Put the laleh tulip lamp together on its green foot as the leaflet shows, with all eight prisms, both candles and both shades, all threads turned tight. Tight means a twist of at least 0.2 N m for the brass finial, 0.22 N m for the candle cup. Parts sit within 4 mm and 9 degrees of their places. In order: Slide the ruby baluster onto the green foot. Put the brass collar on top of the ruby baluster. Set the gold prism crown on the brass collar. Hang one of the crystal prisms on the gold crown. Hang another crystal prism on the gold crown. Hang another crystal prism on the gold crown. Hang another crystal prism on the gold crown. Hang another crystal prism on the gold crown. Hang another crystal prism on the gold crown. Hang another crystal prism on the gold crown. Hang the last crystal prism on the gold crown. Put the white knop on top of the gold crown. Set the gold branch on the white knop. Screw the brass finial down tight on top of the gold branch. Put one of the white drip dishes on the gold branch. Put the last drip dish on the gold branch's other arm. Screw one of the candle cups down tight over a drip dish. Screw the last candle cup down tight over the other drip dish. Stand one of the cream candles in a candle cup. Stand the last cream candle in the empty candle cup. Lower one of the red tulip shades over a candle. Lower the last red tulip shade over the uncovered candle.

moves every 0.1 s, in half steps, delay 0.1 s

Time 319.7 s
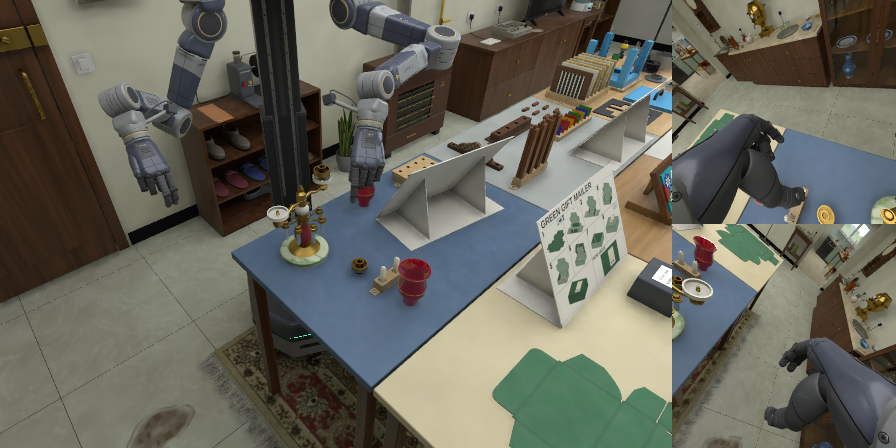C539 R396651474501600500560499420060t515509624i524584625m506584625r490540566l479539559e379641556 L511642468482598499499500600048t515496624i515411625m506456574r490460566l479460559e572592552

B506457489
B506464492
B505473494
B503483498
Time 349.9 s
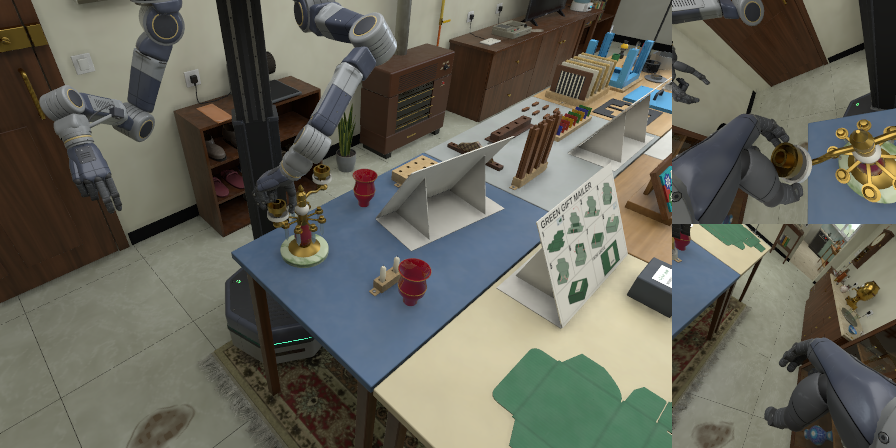C539 R364651468501600499556499417060t515509624i524584625m506584625r490540566l479539559e355641550 L463667484501600500597499476061t514491624i524415626m507415626r490459561l478461556e530577521

L502502496500404502500
L502504496500424502500r500500501
L502504496500440502500
L502504496500446502500
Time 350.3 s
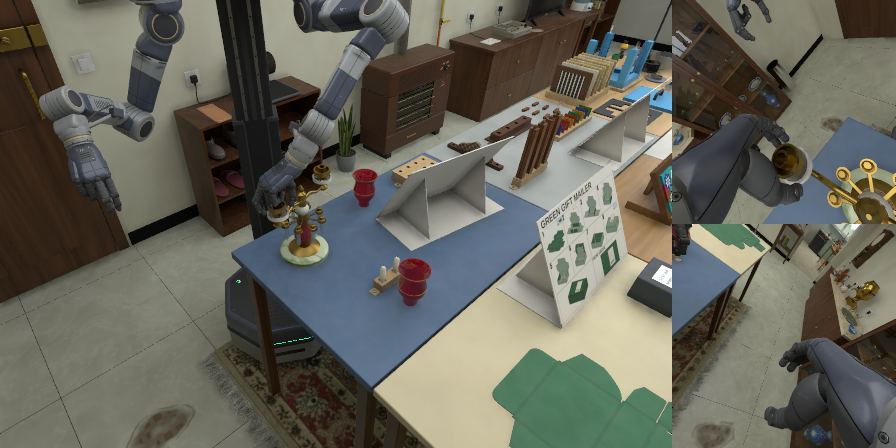C539 R364651468501600499556499417060t515509624i524584625m506584625r490540566l479539559e355641550 L462667484501600500590499544061t514491624i524415626m507415626r490460565l478461559e534565525

L502502494500452500500e411426473
L504504496500464500500
L508506498500468498500
L504506498500472498500e443460485
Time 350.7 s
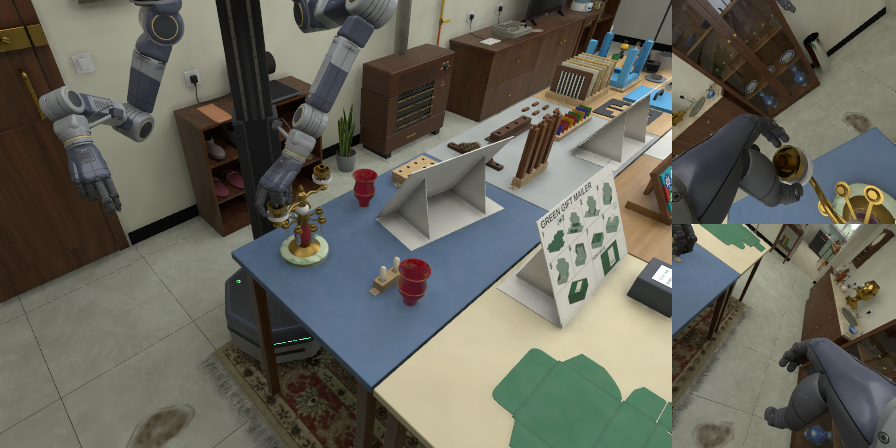C539 R364651468501600499556499417060t515509624i524584625m506584625r490540566l479539559e355641550 L461667483499600500572501570061t514491624i524415626m507415626r490460566l478461559e527557522

L502504496500472500500
L502504498500472500500
L502504496500474500500e455476487
L500504496500466500500e459492486
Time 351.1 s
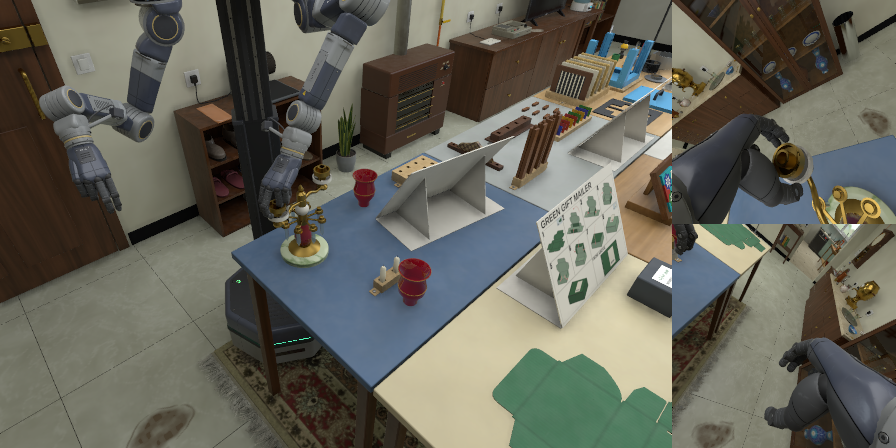C539 R364651468501600499556499417060t515509624i524584625m506584625r490540566l479539559e355641550 L462667484500600500551500586061t514491624i524415626m507415626r490460566l478461559e523555521

L500504496500438500500e473518482
L500506496500412500500e487562479
L504506498502400500500e473580474
L504504498502398500500
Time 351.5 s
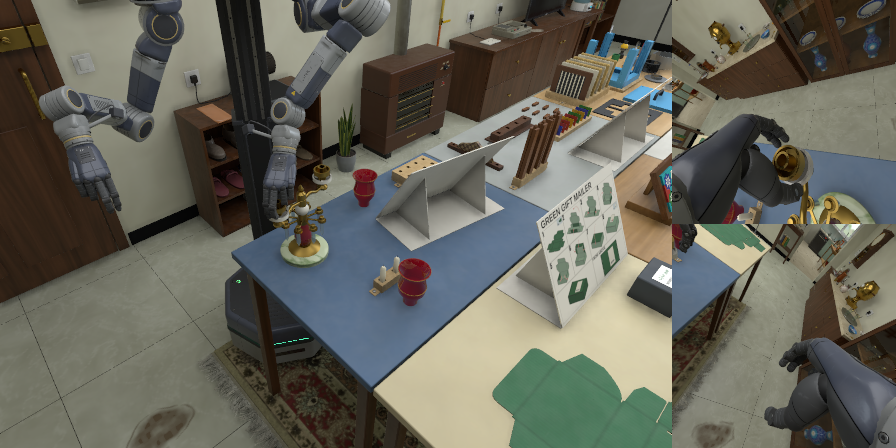C539 R364651468501600499556499417060t515509624i524584625m506584625r490540566l479539559e355641550 L462667483500600499508501600061t514491624i524415626m507415626r490460566l478461559e524563519

L502504496500398500500
L500504496500396500500e410548469
L500504496500396498500e401538472
L500504496500398498500
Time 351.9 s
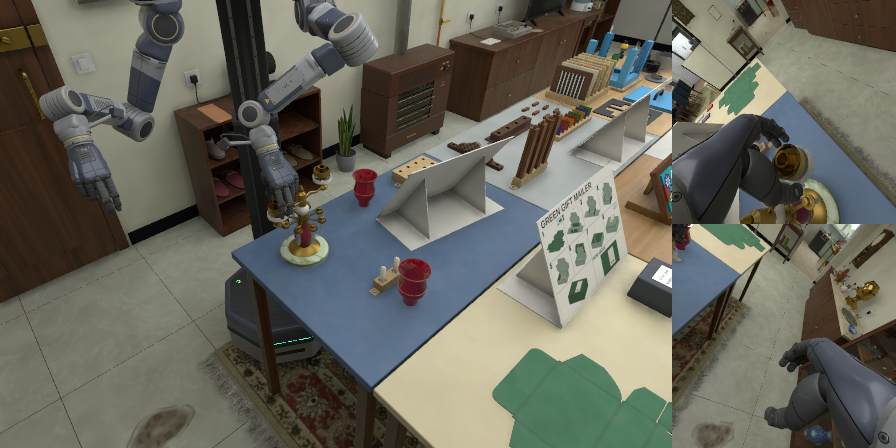C539 R364651468501600499556499417060t515509624i524584625m506584625r490540566l479539559e355641550 L462667484500600500435500576061t514491624i524415626m507415626r490460566l478461559e515577514

L502504496500398500500e413528485
L504504496500406500500
L502504496500444500500
hold
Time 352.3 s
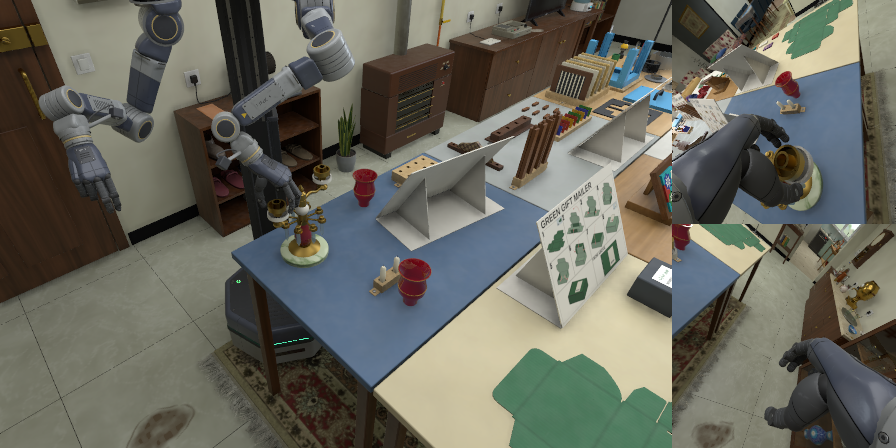C539 R364651468501600499556499417060t515509624i524584625m506584625r490540566l479539559e355641550 L462667484500600500401500511061t514491624i524415626m507415626r490460566l478461559e503585512

hold
Lt501499500m500501500
Lt501491500i500508500m500510500
Lt500488500i500511500m500512500
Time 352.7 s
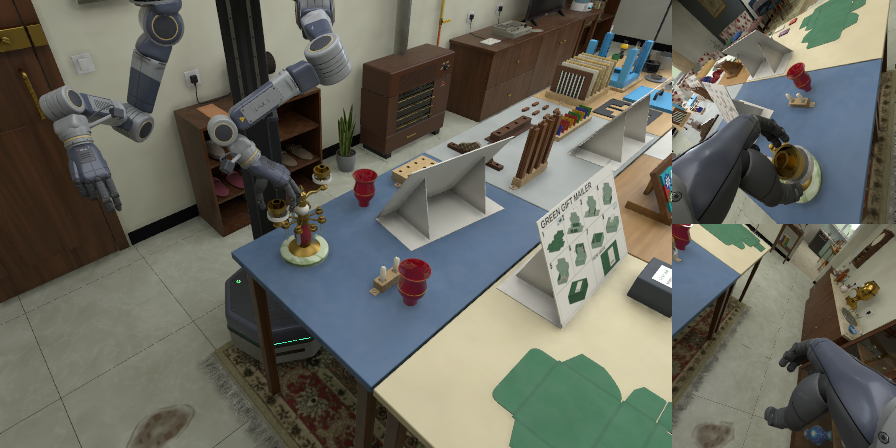C539 R364651468501600499556499417060t515509624i524584625m506584625r490540566l479539559e355641550 L462667484500600500400500503061t514491624i524415626m507415626r490460566l478461559e502586512

Lt500488500i500511500m500513500
L502502496500508500500t500502500m500506500
L504504496500544500500t500499500i499503499m500502499e486474495
L504504496500584502500t500492499i499505499m500504498r500500499l501500499
